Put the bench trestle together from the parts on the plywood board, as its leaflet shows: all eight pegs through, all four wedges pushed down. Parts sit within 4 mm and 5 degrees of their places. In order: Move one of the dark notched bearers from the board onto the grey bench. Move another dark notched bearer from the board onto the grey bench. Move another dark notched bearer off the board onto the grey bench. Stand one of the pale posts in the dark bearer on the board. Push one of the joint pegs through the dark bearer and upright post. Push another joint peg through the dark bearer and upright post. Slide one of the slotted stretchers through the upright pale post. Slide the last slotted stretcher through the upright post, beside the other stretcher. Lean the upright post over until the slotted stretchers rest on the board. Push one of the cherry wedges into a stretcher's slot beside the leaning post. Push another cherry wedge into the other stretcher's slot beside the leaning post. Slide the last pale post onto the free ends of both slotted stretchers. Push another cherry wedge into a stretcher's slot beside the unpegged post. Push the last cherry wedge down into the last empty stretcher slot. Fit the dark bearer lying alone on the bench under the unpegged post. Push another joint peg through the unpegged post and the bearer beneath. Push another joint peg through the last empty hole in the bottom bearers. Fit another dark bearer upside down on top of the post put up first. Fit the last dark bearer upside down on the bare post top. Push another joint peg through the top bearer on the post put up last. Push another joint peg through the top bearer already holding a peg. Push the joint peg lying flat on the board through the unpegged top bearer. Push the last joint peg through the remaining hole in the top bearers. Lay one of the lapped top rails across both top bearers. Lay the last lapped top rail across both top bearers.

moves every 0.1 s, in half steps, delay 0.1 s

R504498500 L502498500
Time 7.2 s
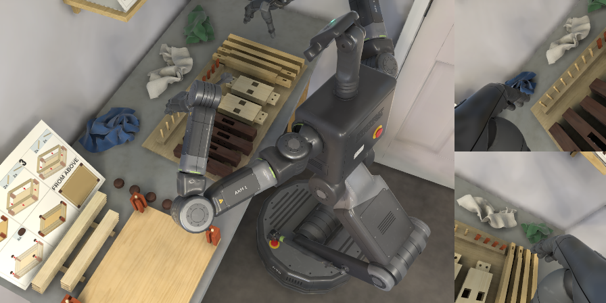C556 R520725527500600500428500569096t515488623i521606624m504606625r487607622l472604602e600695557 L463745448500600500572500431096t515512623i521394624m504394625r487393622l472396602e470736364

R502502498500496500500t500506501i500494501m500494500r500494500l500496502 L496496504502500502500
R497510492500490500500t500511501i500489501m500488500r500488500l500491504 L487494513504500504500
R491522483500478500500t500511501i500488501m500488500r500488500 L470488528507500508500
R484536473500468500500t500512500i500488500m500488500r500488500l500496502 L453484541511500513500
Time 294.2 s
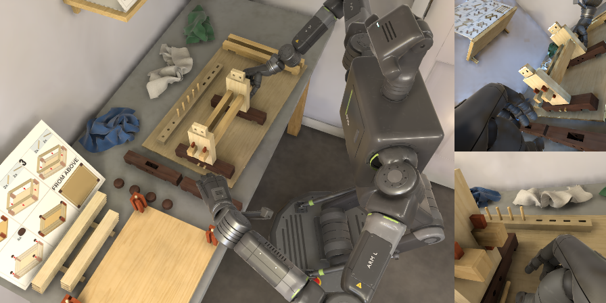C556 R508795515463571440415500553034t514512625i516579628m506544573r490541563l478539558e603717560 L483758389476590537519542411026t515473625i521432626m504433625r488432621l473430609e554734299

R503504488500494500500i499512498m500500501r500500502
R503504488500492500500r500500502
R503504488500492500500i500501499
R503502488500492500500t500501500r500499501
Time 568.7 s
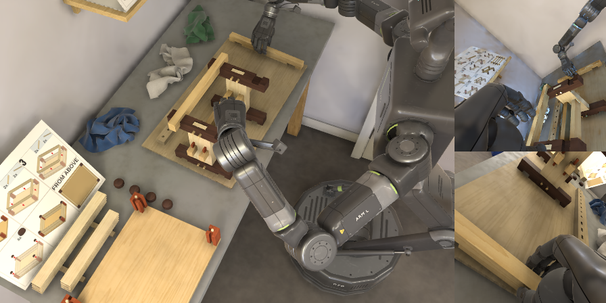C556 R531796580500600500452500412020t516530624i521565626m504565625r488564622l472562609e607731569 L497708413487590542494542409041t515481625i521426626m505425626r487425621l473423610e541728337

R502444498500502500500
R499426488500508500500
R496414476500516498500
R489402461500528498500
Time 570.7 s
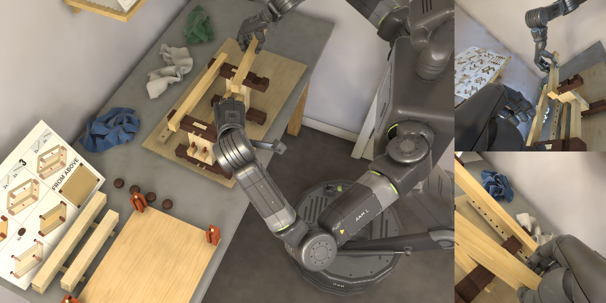C556 R511732500505600498406505533020t515530625i521565626m504565625r488564622l472562609e581698554 L497708413487590542494542409041t515481625i521426626m505425626r487425621l473423610e541728337

R469496366500518500500e406478392
R469496366e418482389
R469500372500504500500e432484390
R474506387
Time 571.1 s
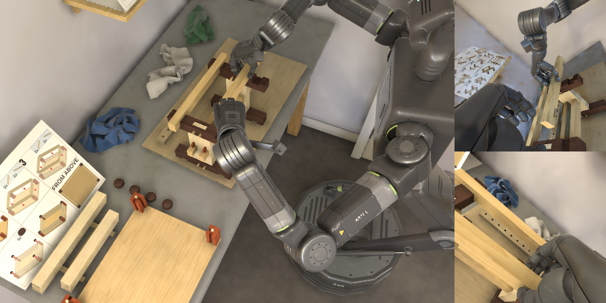C556 R505732474505600498409505541020t515530625i521565626m504565625r488564622l472562609e564694533 L497708412487590542494542409041t515481625i521426626m505425626r487425621l473423610e541728337

R480516411498500498500
R488524445t497519493l500499500
R494528472496500498500
R499526492498500498500
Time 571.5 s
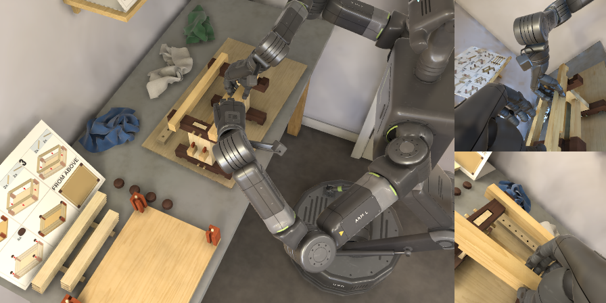C556 R501736460506600497409507541020t515530624i521565626m504565625r488564622l472562610e559696522 L497708412487590542494542409041t515481625i521426626m505425626r487425621l473423610e541728337

R502518498498500498500
R504508500
hold
hold
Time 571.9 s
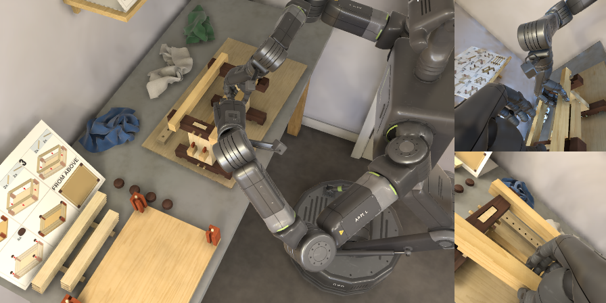C556 R502739460507600496409508541020t515530624i521565626m504565625r488564622l472562610e558698521 L497708412487590542494542409041t515481625i521426626m505425626r487425621l473423610e541728337

hold
R502496504
hold
hold
R504496504
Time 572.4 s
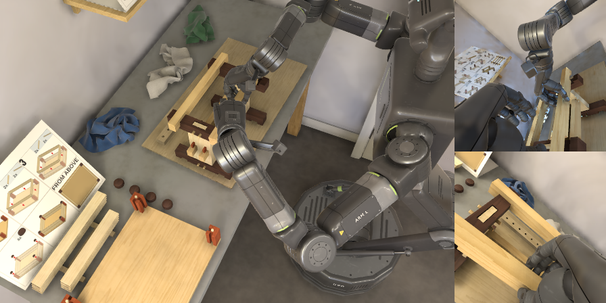C556 R501739460507600496409508541020t515530624i521565626m504565625r488564622l472562610e558698522 L497708412487590542494542409041t515481625i521426626m505425626r487425621l473423610e541728337

hold
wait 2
R502498502
R502500502
R502502500500502500500
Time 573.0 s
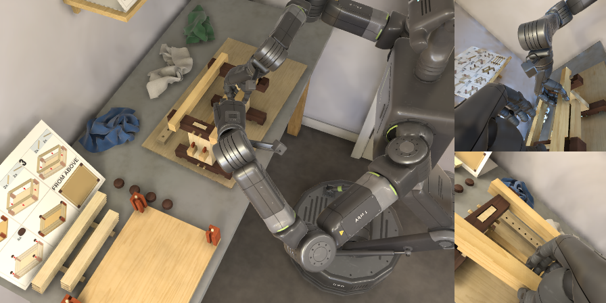C556 R502739460507600496409508541020t515530624i521565626m504565625r488564622l472562610e558698522 L497708412487590542494542409041t515481625i521426626m505425626r487425621l473423610e541728337

R502504500
R502504498502502502500
R502506498
R504504498
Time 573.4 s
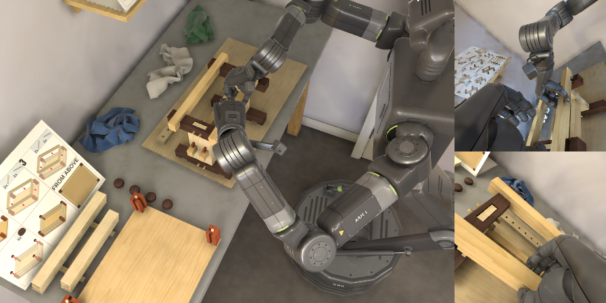C556 R501741460507600497410508542020t515530624i521565626m504565625r488564622l472562610e558698521 L497708412487590542494542409041t515481625i521426626m505425626r487425621l473423610e541728337

R502504502
R502502502
R500502504
hold
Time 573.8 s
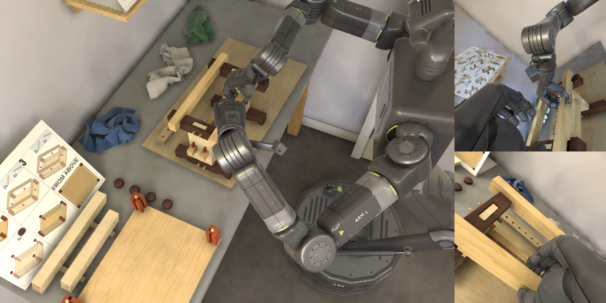C556 R501742460507600497410507543020t515530624i521565626m504565625r488564622l472562610e558699521 L497708412487590542494542409041t515481625i521426626m505425626r487425621l473423610e541728337

R500498504
R500496502502502504500
R502498502505502508500
R506498500507500512500
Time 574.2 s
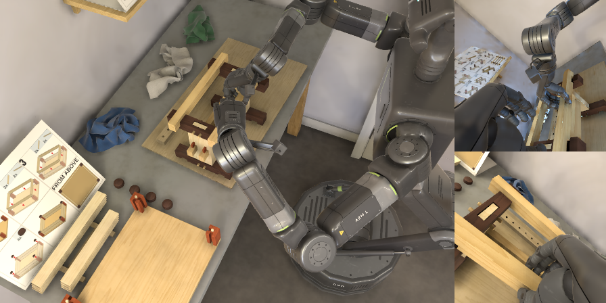C556 R501742460506600498410506543020t514530624i521565626m504565625r488564622l472562610e558699521 L497708412487590542494542409041t515481625i521426626m505425626r487425621l473423610e541728337

R508500499507500514500
R508502499505500510500
R506506502
R504508504
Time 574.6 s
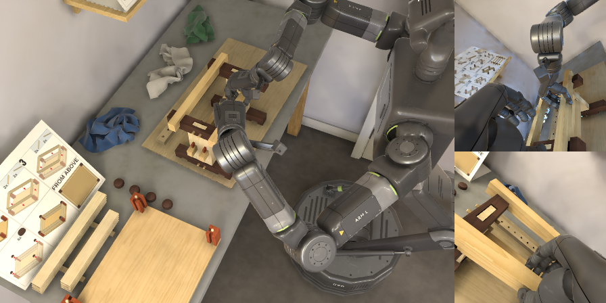C556 R502743460498600502410498543020t514530624i521565626m504565625r488564622l472562610e558699521 L497708412487590542494542409041t515481625i521426626m505425626r487425621l473423610e541728337

R504506506t499519494i500489496m501497499r500497499l501499499
R504502506e502496504
R506502506
R504502506500500498500
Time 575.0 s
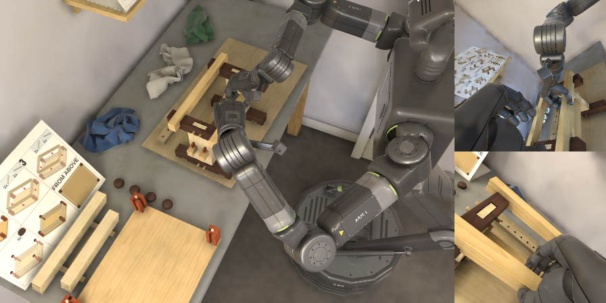C556 R502744460498600502410498543020t515530624i521564625m505565625r488564622l472562609e558699522 L497708412487590542494542409041t515481625i521426626m505425626r487425621l473423610e541728337

R504504506
hold
R504504504
R504504504
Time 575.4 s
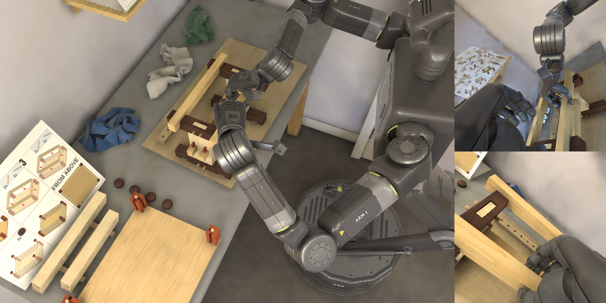C556 R502744461499600502410499543020t515530624i522564625m505565625r488564621l472562609e558699522 L497708412487590542494542409041t515481625i521426626m505425626r487425621l473423610e541728337

R504506504
hold
R502496502
R502498500
hold
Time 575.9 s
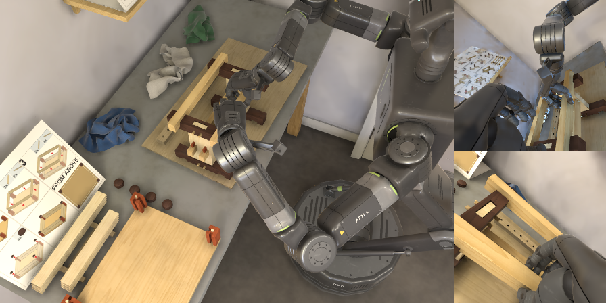C556 R502744461500600502410499543020t515530624i522564625m505565625r487564621l472562609e558699522 L497708412487590542494542409041t515481625i521426626m505425626r487425621l473423610e541728337

hold
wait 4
R504500502
R504502504
R504504506
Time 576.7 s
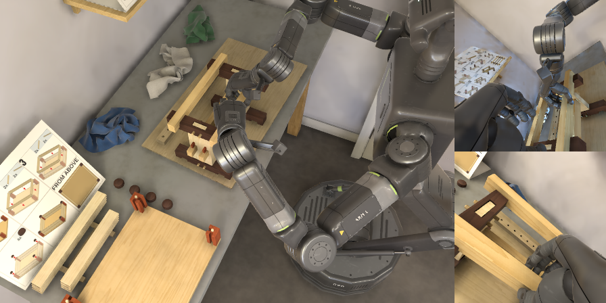C556 R502744461499600502410499543020t515530624i522564625m505565625r487564621l472562609e558699522 L497708412487590542494542409041t515481625i521426626m505425626r487425621l473423610e541728337

hold
R504504504
R504504504
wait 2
R504506504
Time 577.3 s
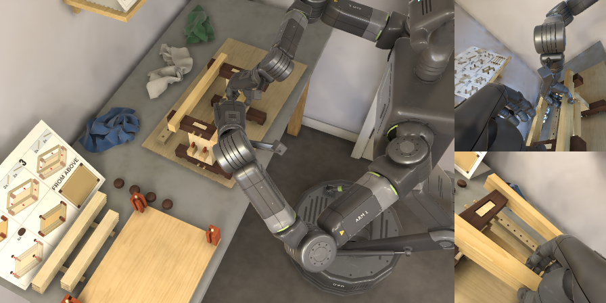C556 R502745461499600502410498543020t515530624i522564625m505565625r487564621l472562609e558699522 L497708412487590542494542409041t515481625i521426626m505425626r487425621l473423610e541728337

hold
R502506504t500519494i499490497l499499500
hold
R502508502
R502512502r500497499l500498500
R502514504
R502496502
hold
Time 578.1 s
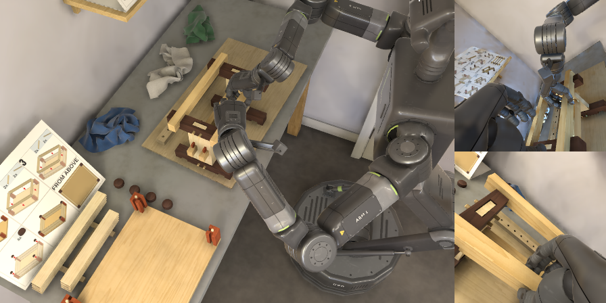C556 R502745461499600502410498543020t515530624i521564625m505565625r487564621l472562609e558699522 L497708412487590542494542409041t515481625i521426626m505425626r487425621l473423610e541728337

R500498502
hold
hold
hold
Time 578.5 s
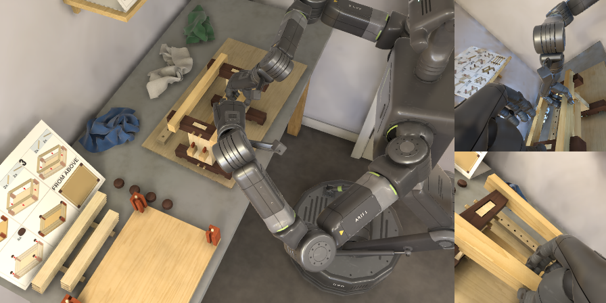C556 R502744461499600502410499543020t515530624i521565625m505565625r487564621l472562609e558699522 L497708412487590542494542409041t515481625i521426626m505425626r487425621l473423610e541728337

hold
R502500504
hold
R504502506
R504504506
R504504506
R504504506500500500500
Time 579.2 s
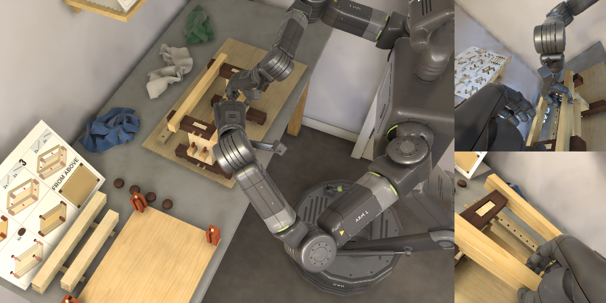C556 R502744461499600502410499543020t515530624i521565625m505565625r487564621l472562609e558699523 L497708412487590542494542409041t515481625i521426626m505425626r487425621l473423610e541728337

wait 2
R502504506
R502506506
hold
R502506504
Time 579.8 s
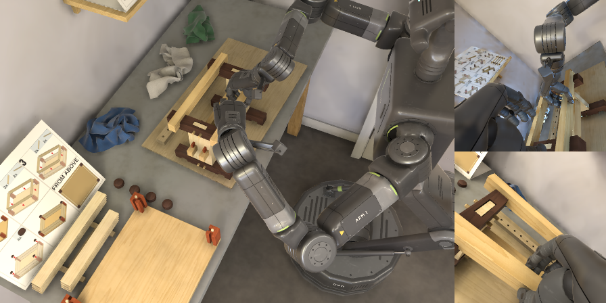C556 R502745461499600502410498543020t515530624i521565625m505565625r487564621l472562609e558700523 L497708412487590542494542409041t515481625i521426626m505425626r487425621l473423610e541728337

R502508504
hold
R502512504498502498500
R502498502500500500500
R502496504500500500500
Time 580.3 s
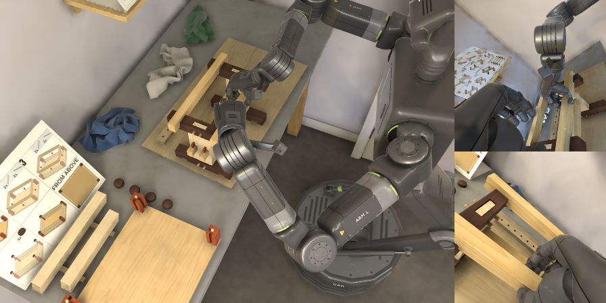C556 R502745461499600501410499543020t515530624i521565625m505565625r487564621l472562609e558700523 L497708412487590542494542409041t515481625i521426626m505425626r487425621l473423610e541728337

Rm499498499l501498499
hold
hold
hold
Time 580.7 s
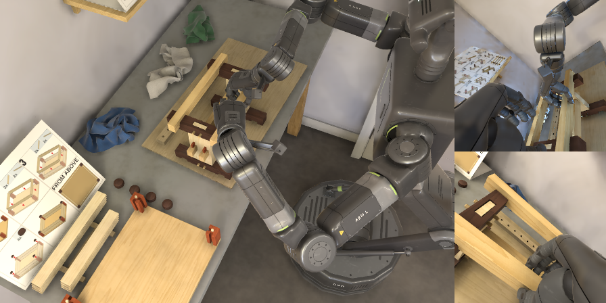C556 R502744461499600501410499543020t515530624i521565625m504565625r487564621l472562609e558700523 L497708412487590542494542409041t515481625i521426626m505425626r487425621l473423610e541728337

hold
R502498504500502500500
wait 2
R502496502
hold
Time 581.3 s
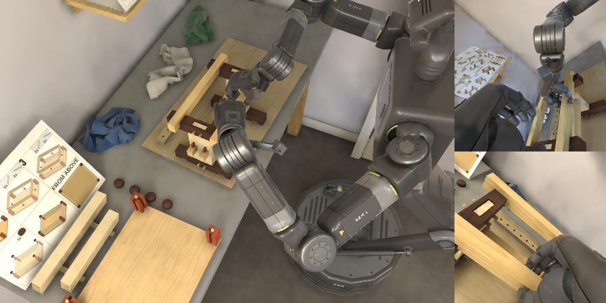C556 R502744462499600501410499543020t515530624i521565625m504565625r487564621l472561609e558700523 L497708412487590542494542409041t515481625i521426626m505425626r487425621l473423610e541728337

R502498502
hold
R504500502
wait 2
R504502504
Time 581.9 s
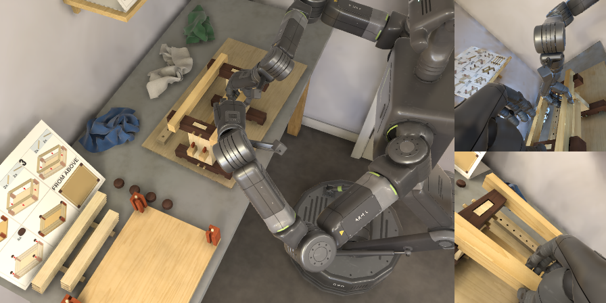C556 R502744462499600501410498543020t515530624i521565625m504565625r487564621l472561609e558700523 L497708412487590542494542409041t515481625i521426626m505425626r487425621l473423610e541728337

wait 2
R504502504
R504502506
hold
R502496502500500500500t499519494r501496498l500499500
R502498500
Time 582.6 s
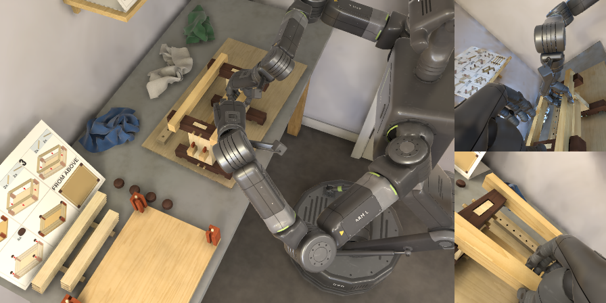C556 R503745462499600501410498543020t515530624i521565625m504565625r487564621l472561609e559700524 L497708412487590542494542409041t515481625i521426626m505425626r487425621l473423610e541728337

hold
Rr500498499
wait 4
R502500502500500498500
R504500502
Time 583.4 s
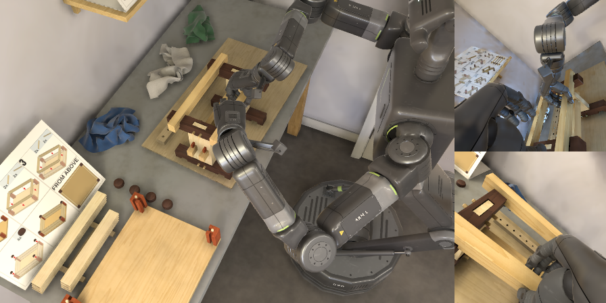C556 R502744462499600502410498543020t515530624i521565625m504565625r488564621l472561609e558700523 L497708412487590542494542409041t515481625i521426626m505425626r487425621l473423610e541728337

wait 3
R504500502
hold
R504500502500498500500
hold
hold
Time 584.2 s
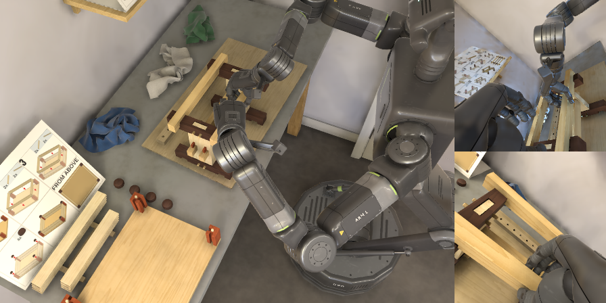C556 R503745462500600502410499543020t515530624i521565625m504565625r488564621l472561609e558700523 L497708412487590542494542409041t515481625i521426626m505425626r487425621l473423610e541728337

R504500500
R504502500500500498500
R504502502500500496500
hold
R502502502500500496500
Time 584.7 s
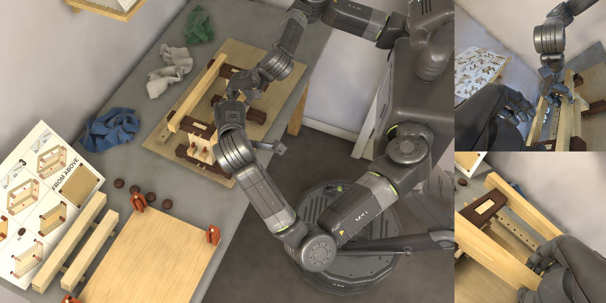C556 R503745462501600502409500543020t515530624i521565625m504565625r488564621l472561609e558700523 L497708412487590542494542409041t515481625i521426626m505425626r487425621l473423610e541728337

R502504502500500496500
R502504502500500494500
hold
hold
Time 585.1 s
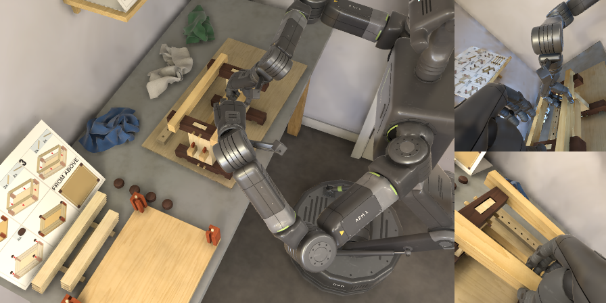C556 R503745462503600502410502543020t515530624i521565625m504565625r488564620l472561609e558700522 L497708412487590542494542409041t515481625i521426626m505425626r487425621l473423610e541728337

hold
R504502502
R504500502
hold
R504498500
hold
R502498498
hold
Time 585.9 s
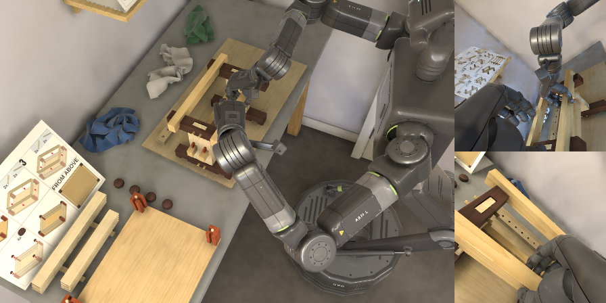C556 R503745462504600502410503543020t515530624i521565625m504565625r488564620l472561609e558700522 L497708412487590542494542409041t515481625i521426626m505425626r487425621l473423610e541728337

hold
hold
R504500500
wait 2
R504500502500498498500
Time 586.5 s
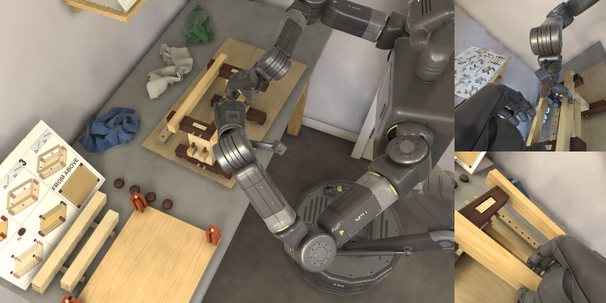C556 R503745461504600502410503543020t515530624i521565625m504565625r488564620l472561609e558700522 L497708412487590542494542409041t515481625i521426626m505425626r487425621l473423610e541728337

R506500502
R504500502
hold
R504498500500500498500
R502498502500500496500
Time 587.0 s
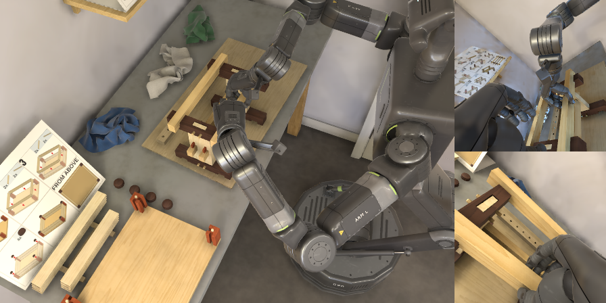C556 R503745461505600502409504542020t515530624i521565625m504565625r488564621l472561609e558700522 L497708412487590542494542409041t515481625i521426626m505425626r487425621l473423610e541728337

R502500502500500496500
R502500502500500496500
hold
hold
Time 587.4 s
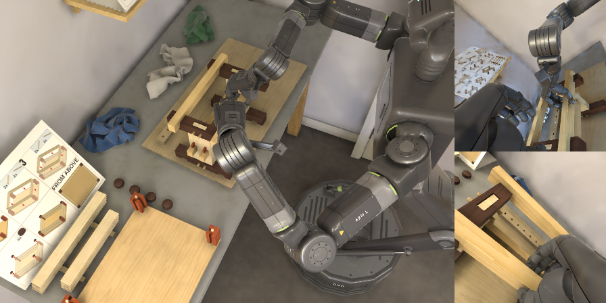C556 R503746461508600502409506542020t515530624i521565625m504565625r488564621l472561609e558700521 L497708412487590542494542409041t515481625i521426626m505425626r487425621l473423610e541728337

hold
Rt498518494i500489497m501496499r500499500l500498500
R504498502500500502500
R504500502
R504502502500500504500
R504502502
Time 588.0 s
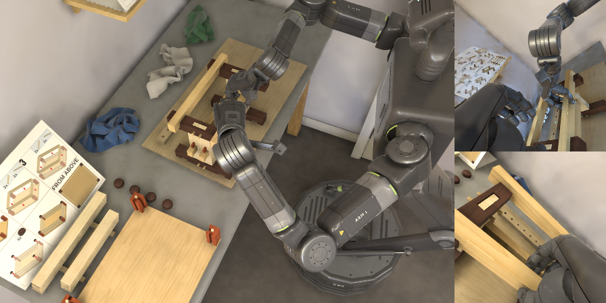C556 R503746461507600502409506542020t515530624i521565625m505565625r487564621l471561609e558701522 L497708412487590542494542409041t515481625i521426626m505425626r487425621l473423610e541728337

R504502502498500502500
R504500500498500502500
R504500500
R504500502
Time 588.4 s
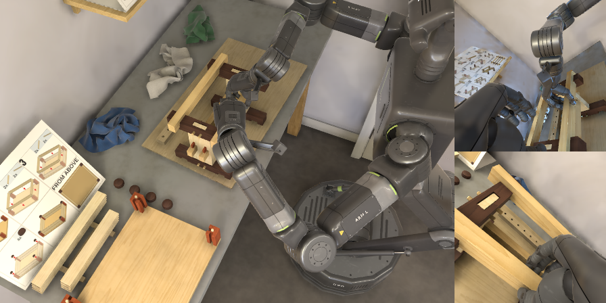C556 R503747461505600501409504542020t515530624i521565625m505565625r487564621l471561609e558701522 L497708412487590542494542409041t515481625i521426626m505425626r487425621l473423610e541728337

R504502502498500500500
hold
hold
R502496502500500500500
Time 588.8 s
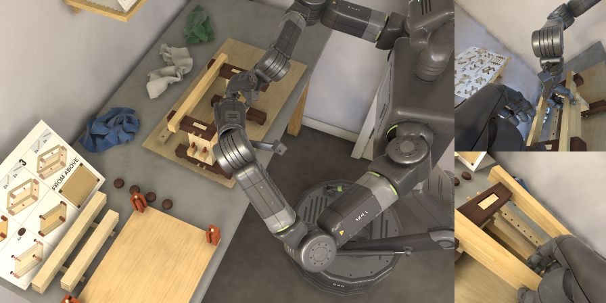C556 R503747461505600501409504542020t515530624i521565625m505565625r487564621l471561609e558701522 L497708412487590542494542409041t515481625i521426626m505425626r487425621l473423610e541728337

hold
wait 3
R504498502t499509498i500494499m500498500l501500500
Rt500501500i500499500m500499500r500499500l500500501
Rt500499500i500501500m500501500r500501500l500501500
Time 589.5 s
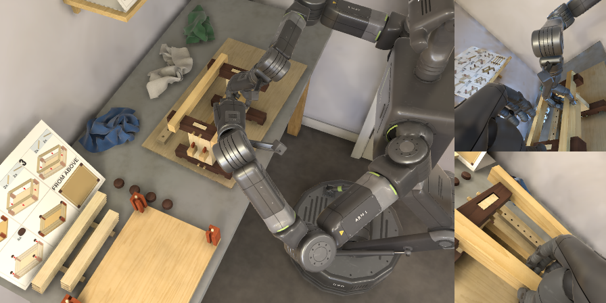C556 R503747461505600501409504542021t515529625i521566626m505566626r487564621l472561609e558701522 L497708412487590542494542409041t515481625i521426626m505425626r487425621l473423610e541728337

Rt500499500i500502500m500502500r500502500l500502500
Rt500498500i500502500m500503500r500503500
Rt500497500i500502500m500503500r500503500l500502500
Rt500491500i500507500m500508500r500509500l500509500
Rt500487500i500512500m500512500r500511500l501514500
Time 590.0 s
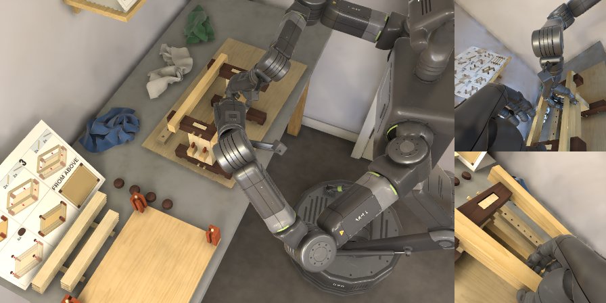C556 R503747461505600501409504542028t515526625i521569626m505569626r487568621l472564609e558701522 L497708412487590542494542409041t515481625i521426626m505425626r487425621l473423610e541728337

Ri500509500m500508500r500510500l500515500
Rl500510500
R502498502m499501500
hold
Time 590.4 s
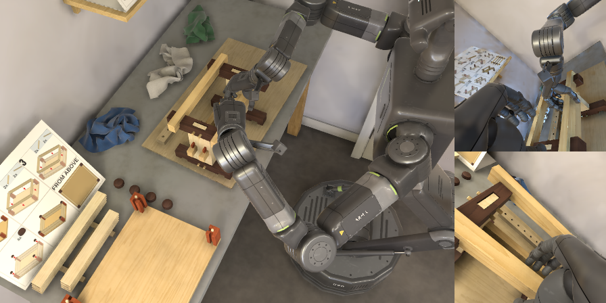C556 R503747461505600501409504542050t515514625i521579626m504579626r487580621l472581610e558701522 L497708412487590542494542409041t515481625i521426626m505425626r487425621l473423610e541728337

hold
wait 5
R502488500
R502474500
R508454499
